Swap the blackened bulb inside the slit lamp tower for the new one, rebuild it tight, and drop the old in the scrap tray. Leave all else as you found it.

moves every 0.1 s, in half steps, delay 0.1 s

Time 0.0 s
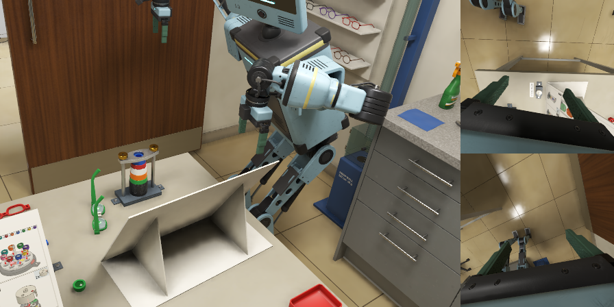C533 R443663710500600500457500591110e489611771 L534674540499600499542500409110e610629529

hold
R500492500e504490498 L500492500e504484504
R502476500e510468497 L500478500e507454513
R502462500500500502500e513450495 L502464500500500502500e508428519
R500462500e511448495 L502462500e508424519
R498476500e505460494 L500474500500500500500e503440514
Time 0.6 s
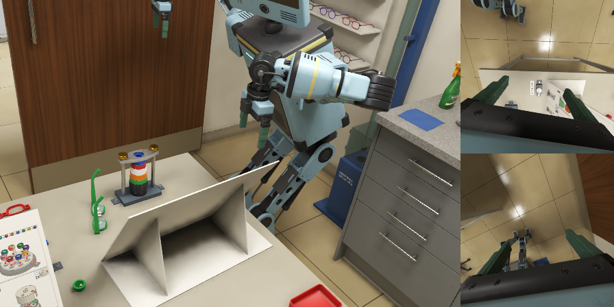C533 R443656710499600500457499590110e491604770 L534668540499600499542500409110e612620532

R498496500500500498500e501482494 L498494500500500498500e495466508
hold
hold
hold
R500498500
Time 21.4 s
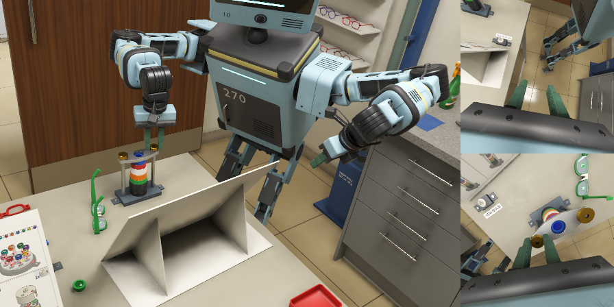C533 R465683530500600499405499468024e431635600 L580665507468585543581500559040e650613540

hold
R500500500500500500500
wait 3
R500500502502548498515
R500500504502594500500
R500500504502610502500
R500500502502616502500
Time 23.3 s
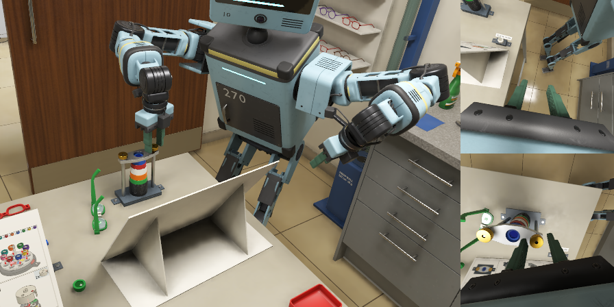C533 R465683530500600501562499578039e432628601 L580665507468585543581500559040e650613540

R500500500500618502500
R500502500502618502500
R500500500502618502500e508480501
R500498500502620502500
R500498500502620502500
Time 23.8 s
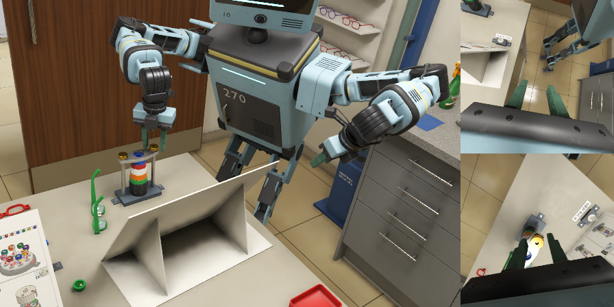C533 R465683530500600500598500478039e433624601 L579665507468585543581500559040e650613540

R500500500500618502500
R500502500500618502500
R500500500502618502500e512476499
R502500500502618502500
R502498500502612502472
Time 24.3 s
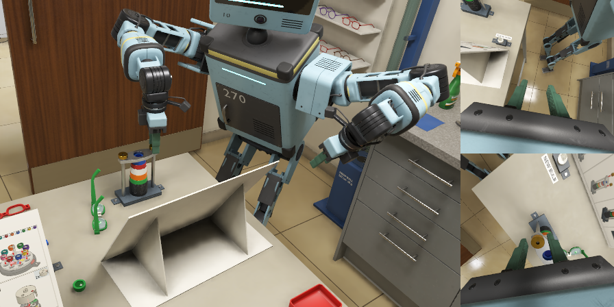C533 R465683531500600500523500403039e435619602 L579665507468585543581500559040e650613540

R500502502502538500500
R498498500498444498500
R500498504498392498500
R500500502498380498500
R500500502500380498500e494516497
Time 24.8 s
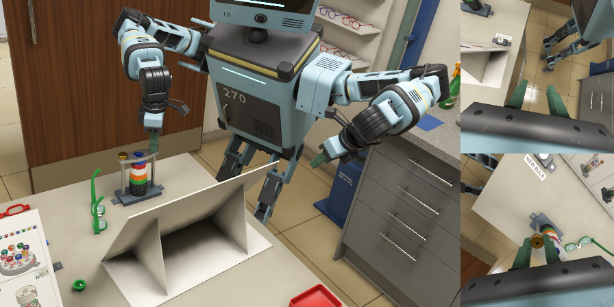C533 R465683530501600500518500402025e435619602 L580665507468585543581500559040e650613540

R500500502498382498500
R500500502498380498500
R500498500498380498500
R500498500498382496500
R502498500500380496500e494516501
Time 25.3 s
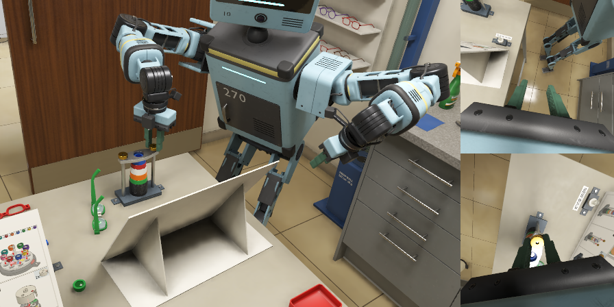C533 R465683531499600500597501474025e433624601 L579665507468585543581500559040e650613540

R502500500500382496500
R502500500500380496500
R502500500500382496500e496512500
R502500500501382494500
R504500500501380494500
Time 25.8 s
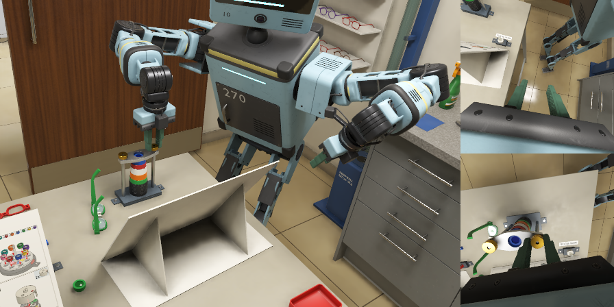C533 R465683530499600500556501583025e431629601 L579665507468585543581500559040e650613540

R504500502500380496500
R504500502500382496500e498510498
R504500502502380496500
R504500502500382498500
R504500504500382498500
